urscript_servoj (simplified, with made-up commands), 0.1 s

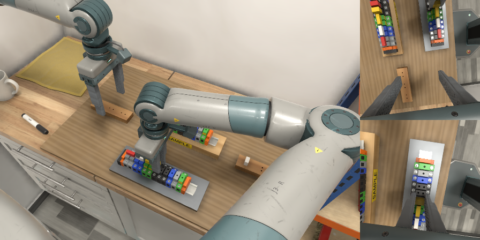R joints 92 22 -96 128 -93 85 12, 427 -41 93, 1 -1 -100, -100 -7 -1, 21. L joints 109 40 -101 123 -77 84 -5, 492 165 192, -1 1 -100, -100 -7 1, 90. Torso joints 733. Base. Camera 120 -258 748, 57 29 -77, 49 -87 4
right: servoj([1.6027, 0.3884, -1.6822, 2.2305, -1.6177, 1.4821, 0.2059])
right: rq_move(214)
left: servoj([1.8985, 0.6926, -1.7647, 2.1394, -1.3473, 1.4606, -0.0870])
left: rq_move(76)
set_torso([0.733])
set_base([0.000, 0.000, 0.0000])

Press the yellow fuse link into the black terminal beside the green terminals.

right: servoj([1.6044, 0.3860, -1.6800, 2.2287, -1.6137, 1.4833, 0.2066])
right: rq_move(255)
left: servoj([1.8985, 0.6932, -1.7649, 2.1403, -1.3477, 1.4603, -0.0867])
